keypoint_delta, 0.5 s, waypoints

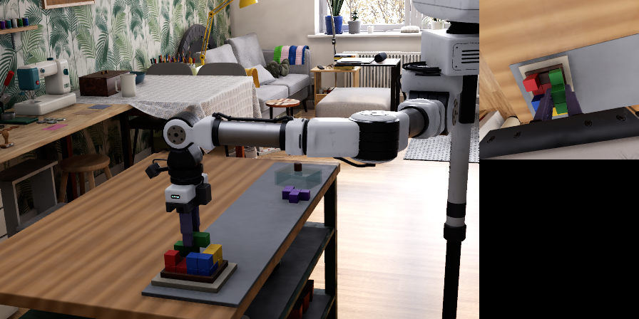R -121 513 1253, 1 100 0, 33 -1 94, 22. Base. Camera 1466, -1 27 96, 100 4 0

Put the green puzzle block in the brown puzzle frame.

R502518498503500509496500490 B500500500
